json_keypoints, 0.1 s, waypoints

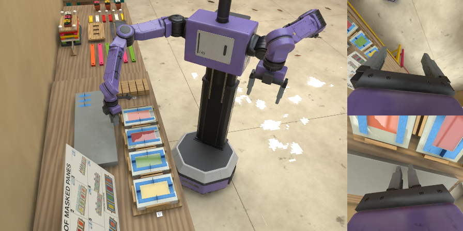R 597 -321 49, 0 0 -100, 41 91 0, 18. L 521 334 424, 0 0 -100, 0 100 0, 94. Base. Camera 1388 400 1054, -66 -32 -68, -46 89 2
{"right": {"points": [596.6, -321.3, 168.5, 589.1, -338.4, 48.4, 604.7, -303.3, 48.6]}, "left": {"points": [520.6, 334.5, 543.8, 520.6, 391.4, 423.8, 520.6, 277.4, 423.9]}, "base": [0.0, 0.0, 0.000]}

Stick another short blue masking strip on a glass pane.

{"right": {"points": [582.0, -382.9, 166.3, 579.5, -401.1, 46.2, 585.3, -363.2, 46.4]}, "left": {"points": [520.7, 333.9, 543.6, 520.7, 390.8, 423.5, 520.8, 276.8, 423.6]}}
